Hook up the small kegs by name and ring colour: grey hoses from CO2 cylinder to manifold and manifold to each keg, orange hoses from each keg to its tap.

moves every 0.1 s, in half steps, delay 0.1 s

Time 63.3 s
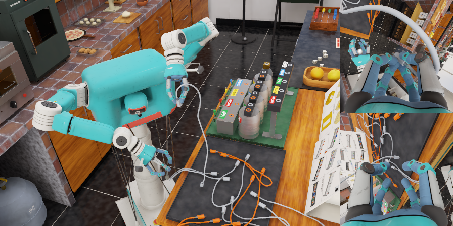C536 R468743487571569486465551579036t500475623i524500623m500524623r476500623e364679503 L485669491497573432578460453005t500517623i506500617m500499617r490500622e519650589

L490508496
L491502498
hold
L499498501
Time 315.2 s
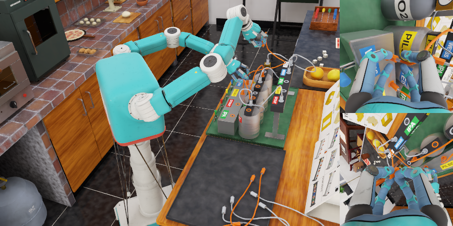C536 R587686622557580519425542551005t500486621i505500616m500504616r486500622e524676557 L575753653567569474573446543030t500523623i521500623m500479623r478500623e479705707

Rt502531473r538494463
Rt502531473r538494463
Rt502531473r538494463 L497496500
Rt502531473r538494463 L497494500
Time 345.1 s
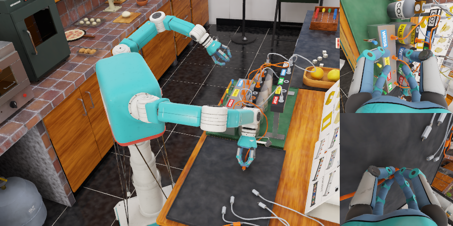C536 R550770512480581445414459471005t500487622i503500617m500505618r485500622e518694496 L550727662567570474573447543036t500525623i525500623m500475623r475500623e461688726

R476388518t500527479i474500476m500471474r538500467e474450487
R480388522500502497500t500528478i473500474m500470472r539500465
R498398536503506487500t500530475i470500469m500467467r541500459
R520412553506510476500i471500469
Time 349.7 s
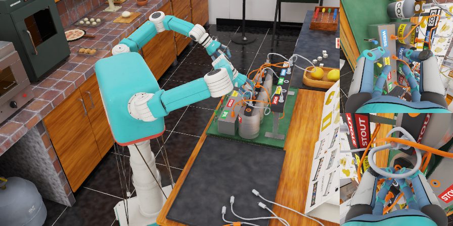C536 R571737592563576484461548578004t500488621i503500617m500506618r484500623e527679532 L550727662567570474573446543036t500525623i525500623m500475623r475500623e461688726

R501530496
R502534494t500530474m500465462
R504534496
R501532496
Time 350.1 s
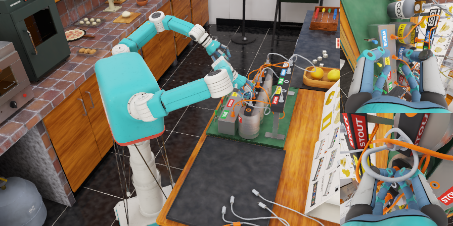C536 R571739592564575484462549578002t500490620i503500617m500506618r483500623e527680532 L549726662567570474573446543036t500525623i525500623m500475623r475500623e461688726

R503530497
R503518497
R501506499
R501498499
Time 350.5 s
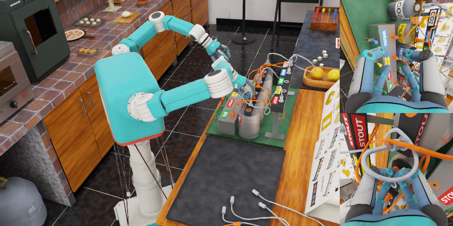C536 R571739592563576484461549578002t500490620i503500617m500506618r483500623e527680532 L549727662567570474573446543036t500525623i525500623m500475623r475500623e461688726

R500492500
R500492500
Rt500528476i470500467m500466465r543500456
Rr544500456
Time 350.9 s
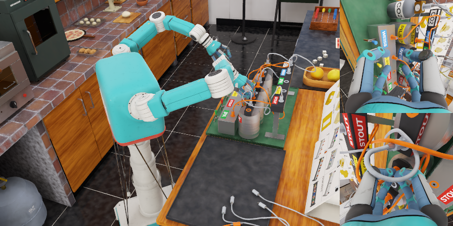C536 R571738592562577484460548578002t500490620i503500617m500506618r483500623e527679532 L550727662567570474573447543036t500525623i525500623m500475623r475500623e461688726

Rt500530474i469500464m500465462r545500453
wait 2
Rt500527477i471500469m500467467r543500458
R497496500t500514490i485500488m500482487r530500479
R497498500t500497500i508500503m500505502r507500496
Rt500490503i517500506m500514505r497500500
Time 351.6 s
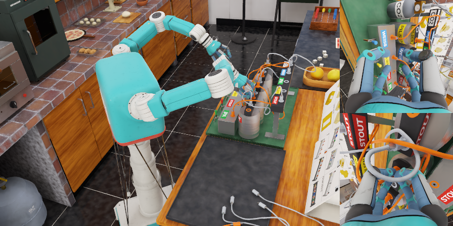C536 R571738592562577484460548578002t500490620i503500617m500506618r483500623e527679532 L550727662567570474573446543036t500525623i525500623m500475623r475500623e461688726

R499490501t500489503m500513504
R501482501t500490503r498500500
R503478503t500493501r499500499
R501478501t500499500
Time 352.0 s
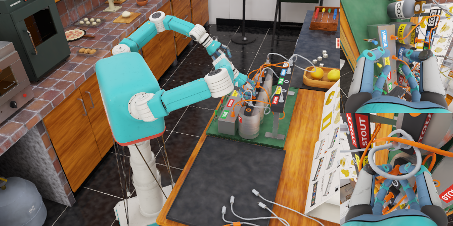C536 R572736592562577484460548578027t500478624i519500623m500519623r480500623e527678532 L550727662567570474573447543036t500525623i525500623m500475623r475500623e461688726

R500484500t500502500
R500492500i501500500
Rt500502500r500500501
hold
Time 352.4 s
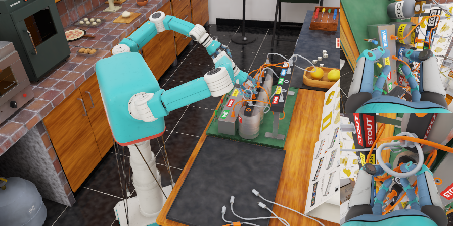C536 R572734592562577484460548578027t500479624i520500623m500520623r479500623e526678532 L550727662567570474573447543036t500525623i525500623m500475623r475500623e461688726

Rt500505500i496500500m500497501r503500501
Rt500506500i495500500m500490501r511500500
Rt500506500i495500500m500495500r506500500
Rt500506499i494500499m500493499r507500499
Rt500505499i494500499m500496499r504500499
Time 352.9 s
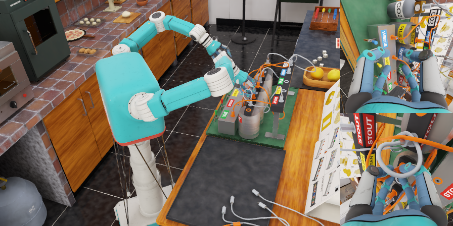C536 R572734592562577484460548578016t500485624i517500623m500514624r485500624e526678532 L550727662567570474573447543036t500525623i525500623m500475623r475500623e461688726

Rt500502499i498500499m500498499r502500499
Rt500508496i490500495m500489494r511500494
Rt500514492i482500489m500481488r520500488
Rt500514492m500482489r520500488
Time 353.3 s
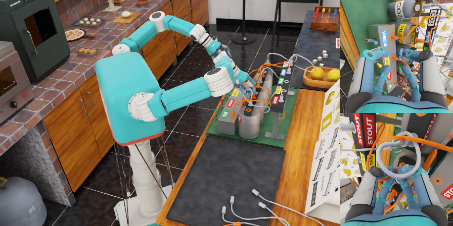C536 R572734592562577484460548578008t500488623i510500621m500509622r489500622e526678532 L550727662567570474573447543036t500525623i525500623m500475623r475500623e461688726

Rt500516490i481500488m500479486r523500485
hold
Rm500480487r521500486
Rt500518489i480500486m500478484r524500483
Rt500519488i478500484m500476482r526500481
Rt500521486i476500482m500474480r528500479
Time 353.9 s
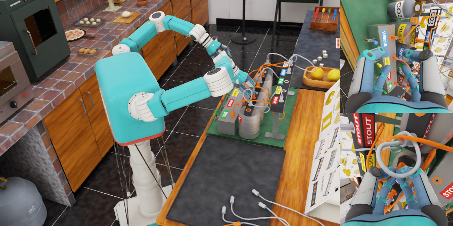C536 R572734593561577484460548578006t500489623i509500621m500508621r491500622e526678532 L550727662567570474573446543036t500525623i525500623m500475623r475500623e461688726

Rr527500479
Rt500520487i477500483m500475481r526500480
Ri478500484m500476482r526500481
R501504499
R501510499
R503516497t500519488i479500485m500477483r525500482
R503522497
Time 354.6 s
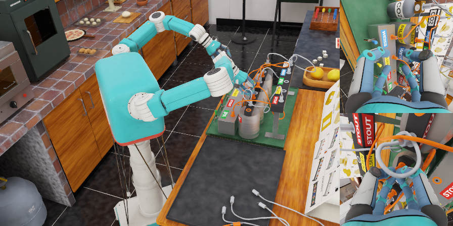C536 R572734593562577484461548578005t500489623i508500620m500507621r491500622e527678532 L550727662567570474573446543036t500525623i525500623m500475623r475500623e461688726

R504526496
R502532494i481500487m500479485
R502538494t500515491i485500490m500483488r521500486
R505542494t500510494i491500495m500489493r515500491
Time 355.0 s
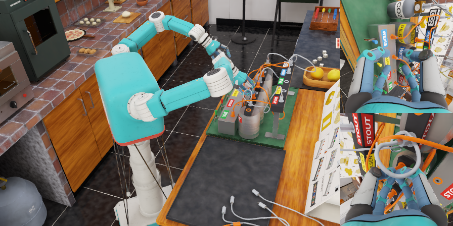C536 R572735593564575485462548579000t500491621i505500619m500505620r490500622e527679532 L549726662567570474573446543036t500525623i525500623m500475623r475500623e461688726

R506500500499500501500t500505497i496500498m500494497r511500494
R506500500500500503500t500503499i500500501m500498499r507500497
Ri499500500m500497499r508500497
R497502500
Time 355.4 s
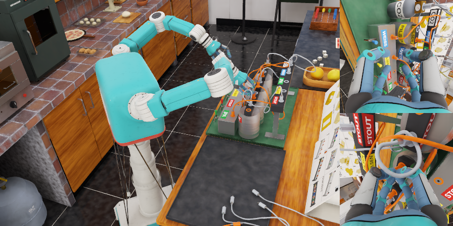C536 R573734593564575485462548579002t500491621i507500620m500506621r490500622e527679532 L550727662567570474573447543036t500525623i525500623m500475623r475500623e461688726

hold
Rr508500496
Rt500504498
hold
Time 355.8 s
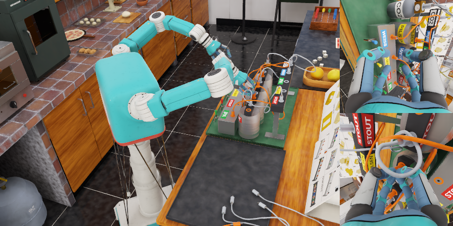C536 R572734593564576485462548579003t500490622i508500621m500507621r490500623e527679532 L550727662567570474573446543036t500525623i525500623m500475623r475500623e461688726

R503496500499498504500
R503490500498498506500
Ri497500498m500495497
Rt500505498i495500498m500494497r509500495
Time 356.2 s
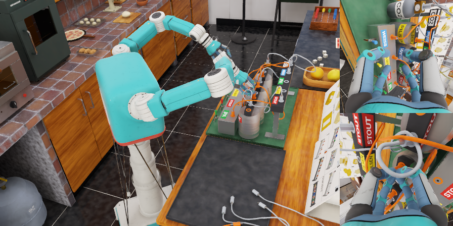C536 R572734593562577484460548578002t500491622i508500621m500507621r490500623e527678532 L550727662567570474573447543036t500525623i525500623m500475623r475500623e461688726

Rt500506497i494500497m500493496r511500494
Rt500507496i493500496m500491495r512500493
Rt500508496i492500495m500490494r514500492
Ri491500495
Rt500507496i492500496m500491495r513500493
R500492500t500501498i499500499m500498498r506500496
Rt500491500i510500502m500511501r493500499
Rt500485501i517500503m500518502r485500500
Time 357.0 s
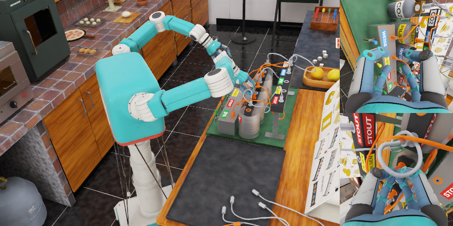C536 R572734593561577484460548578001t500491622i507500620m500506621r491500623e527678532 L550727662567570474573446543036t500525623i525500623m500475623r475500623e461688726

Rt500484502i516500503m500517502r483500501
Rt500489501r488500501
Rt500496501r495500501
Ri502500500
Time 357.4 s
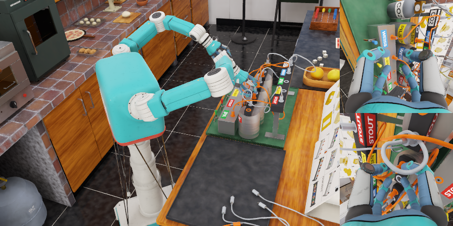C536 R573733593562577484460548578035t500474623i523500623m500523623r476500623e526678532 L550727662567570474573447543036t500525623i525500623m500475623r475500623e461688726

Rt500501500
R499496499
R499494499
R497492500
R494488500
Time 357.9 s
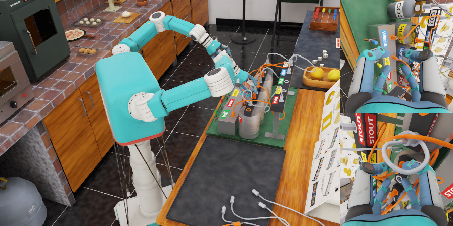C536 R573733593562577484460548578036t500475623i524500623m500524623r475500623e526678532 L550727662567570474573447543036t500525623i525500623m500475623r475500623e461688726

R480476504
R461458508
R443434513
R434418517
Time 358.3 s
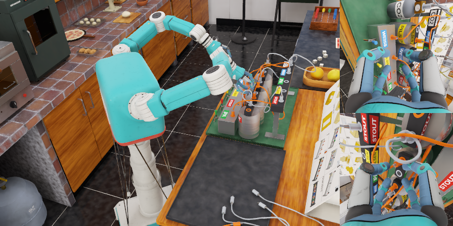C536 R565724595562577485460548578036t500475623i524500623m500525623r475500623e524673532 L550727662567570474573447543036t500525623i525500623m500475623r475500623e461688726

R432414517e475448513
R434418517
R446434513
R461454508
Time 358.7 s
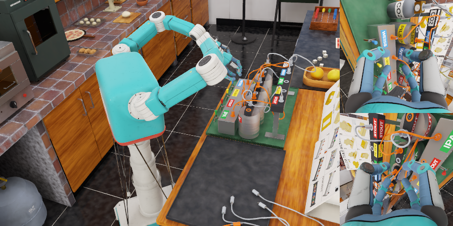C536 R553709598562577485460548578036t500475623i524500623m500525623r475500623e520665534 L550727662567570474573446543036t500525623i525500623m500475623r475500623e461687726

R482474503
hold
hold
hold
hold
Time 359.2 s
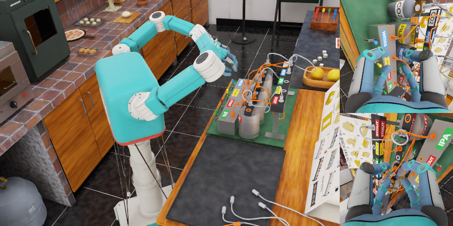C536 R550705599562577485460548578036t500475623i524500623m500525623r475500623e518662535 L550727662567570474573447543036t500525623i525500623m500475623r475500623e461687726

R500498494499502501500
R511506475499508507500
R524514449501514514500
R532522424503520521500
R537526407504524525500
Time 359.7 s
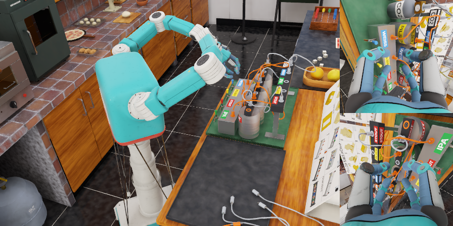C536 R553707591554582480462545581036t500475623i524500623m500525623r475500623e519665528 L550727662567570474573447543036t500525623i525500623m500475623r475500623e461687726

R536528399506526527500
R531530396509528529500
R523532392512528529500e486526426
R519534391513528528500e480526426
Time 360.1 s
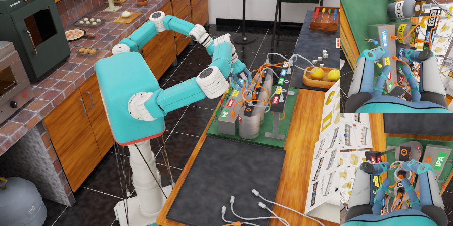C536 R560714572534591476470534589036t500475623i524500623m500525623r475500623e519670516 L550727662567570474573447543036t500525623i525500623m500475623r475500623e461687726

R512534390516530527500e476528428
R506536391517530526500
R501538391518530524500
R495538391523532523500
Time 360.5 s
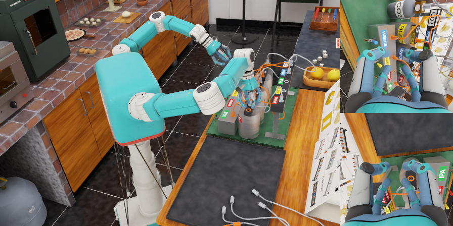C536 R562722548509598483485518597036t500475623i524500623m500525623r475500623e514676500 L550727662567570474573447543036t500525623i525500623m500475623r475500623e461688726

R488540393524532521500
R484540392525532520500
R478540392527534518500
R471542394526536515500
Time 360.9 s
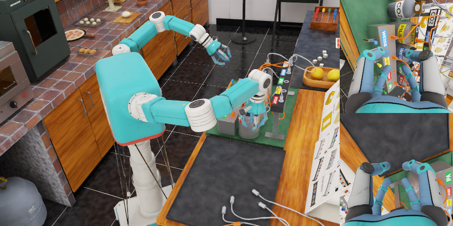C536 R559733521489599505511496599036t500475623i524500623m500525623r475500623e501684482 L550727662567570474573447543036t500525623i525500623m500475623r475500623e461688726

R467542396528536511500
R463542397528538511500
R459542399527538508500
R454542401526538504500
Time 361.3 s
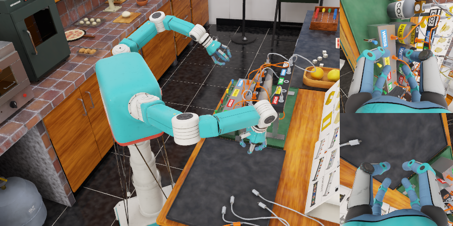C536 R553742502484595527536480591036t500475623i524500623m500525623r475500623e491686474 L550727662567570474573446543036t500525623i525500623m500475623r475500623e461688726

R447542403524540503500
R443542404524540503500
R441542407521540500500
R437542412520540499500
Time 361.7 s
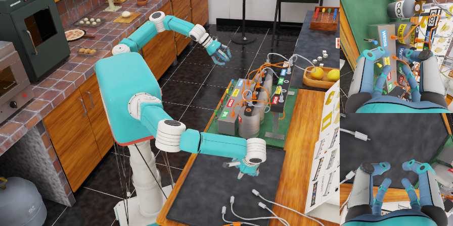C536 R541753478495586550564464568036t500475623i524500623m500525623r475500623e475686467 L550727662567570474573446543036t500525623i525500623m500475623r475500623e461688726

R434540418517540499500e455500490
R438540431513536498500
R457544464510526498500
R475544492504516498500
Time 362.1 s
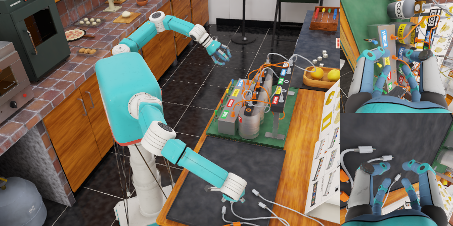C536 R529761463510580559578457545036t500475623i524500623m500525623r475500623e468686465 L550727662567570474573446543036t500525623i525500623m500475623r475500623e461688726

R492526503
R497506503500502500500
hold
hold
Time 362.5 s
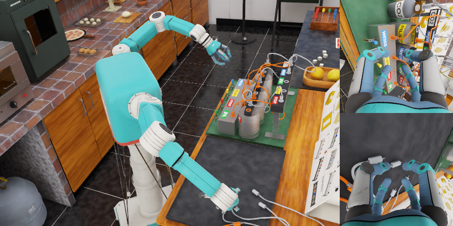C536 R526767463516579560581455538036t500475623i524500623m500525623r475500623e468687465 L550727662567570474573447543036t500525623i525500623m500475623r475500623e461688726

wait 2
R499498501
R500498503
hold
R500498500
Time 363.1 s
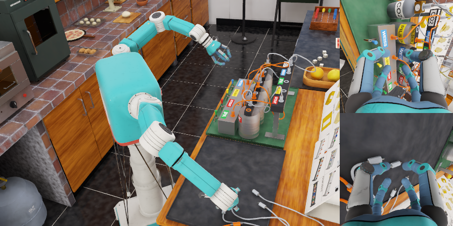C536 R526767463516579560581455538036t500475623i524500623m500525623r475500623e468687465 L550727662567570474573446543036t500525623i525500623m500475623r475500623e461688726

hold
hold
R509512516
R520526534499504501500
R525534541
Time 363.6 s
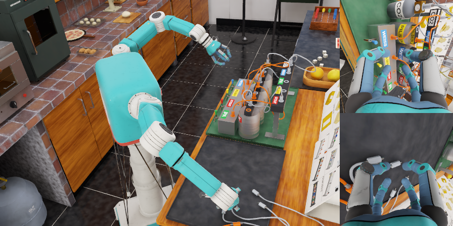C536 R527768464516579560581455538036t500475623i524500623m500525623r475500623e469687465 L550727662567570474573446543036t500525623i525500623m500475623r475500623e461688726

R523534537499504501500
R513528522
R503520505
R499510499499500499500
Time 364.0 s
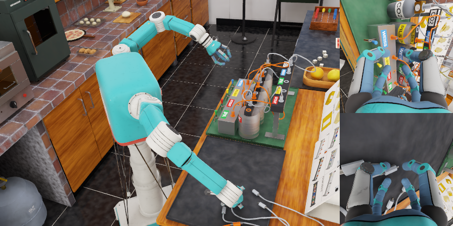C536 R532776472516579559583457536035t500476623i524500623m500525623r475500623e474689466 L550727662567570474573446543036t500525623i525500623m500475623r475500623e461688726

hold
hold
R501506499t500502501i495500500m500496500r504500500
R501510499500500500500t500510501i487500500m500488500r511500500
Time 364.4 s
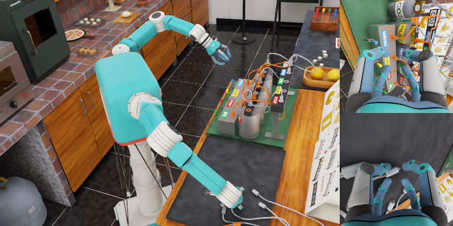C536 R532777472516580558583457536034t500477622i524500623m500524623r476500623e474689466 L550727663567570474573446543036t500525623i525500623m500475623r475500623e461688726

R503512500r511500500
R503510503t500507501i493500499m500491500
R502508504t500510494i481500488m500482489r518500490
Rt500523482i468500471m500468472r534500471
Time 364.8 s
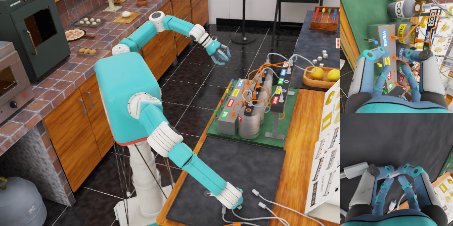C536 R532777471516580558583457536012t500485623i510500621m500511622r483500623e475689466 L549727662567570474573446543036t500525623i525500623m500475623r475500623e461688726

Rt500530472i464500459m500465459r542500455
Ri469500466m500469467r541500457
Ri471500470r540500458
Rm500471472
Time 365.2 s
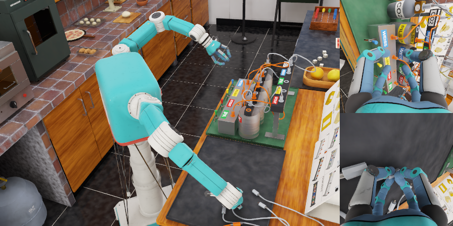C536 R532778471517579558583456535005t500487621i504500615m500505615r485500622e475689466 L550727662567570474573446543036t500525623i525500623m500475623r475500623e461688726

Rt500528476
hold
hold
R496480499 L495500485
R494450498 L490502469
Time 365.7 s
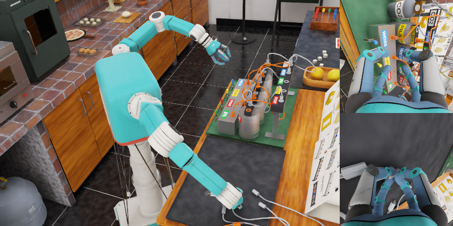C536 R532776471516580558583457536004t500488620i504500615m500505615r485500622e473689466 L549727661567570474573447543036t500525623i525500623m500475623r475500623e462688726

R496414499501496499500t500525479i473500474m500473474r539500461 L482500460
R496394504502492494500t500520485i478500482m500478482r535500470 L479500455
R500388521505482488500t500518487i481500485m500480485r533500473 L479504449
R505388537505470483500t500518488 L477506442
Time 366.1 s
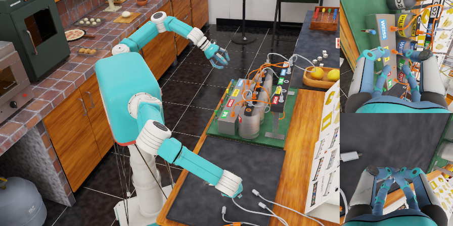C536 R531756473516578561578452541004t500488620i504500615m500506616r484500622e463684465 L545728652567570474573446543036t500525623i525500623m500475623r475500623e465687723

R504388544497464479500e463494499 L477504439499500499500
R498386541489464477500 L477504439
R488382535477466474500 L475504441e524492467
R480384528467470474500 L478502446
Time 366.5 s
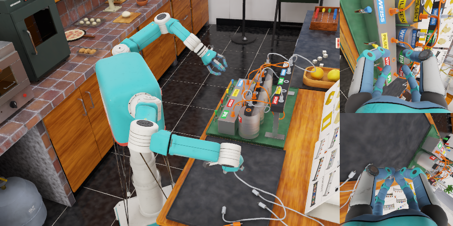C536 R531734481513580559558446560005t500488620i504500615m500506616r484500622e456682465 L541730640567570474573446543036t500525623i525500623m500475623r475500623e469687718

R479394521460478475500 L480502456
R478408515459488477500e458490508 L484502464
R481428512465494482500e468494506 L487502470
R483448507474498487500t500518488r534501472 L490500475
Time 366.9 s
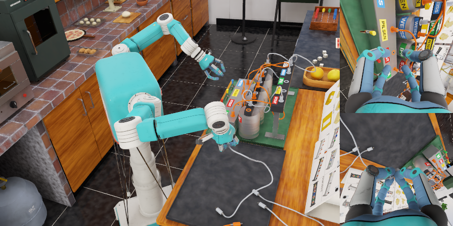C536 R527713485521591535540459582005t500488620i504500615m500506616r484500622e446679467 L537731631567570474573446543036t500525623i525500623m500475623r475500623e473686712

R493474502487500494500 L495498488
R497492500 L498498496
R500498500
hold
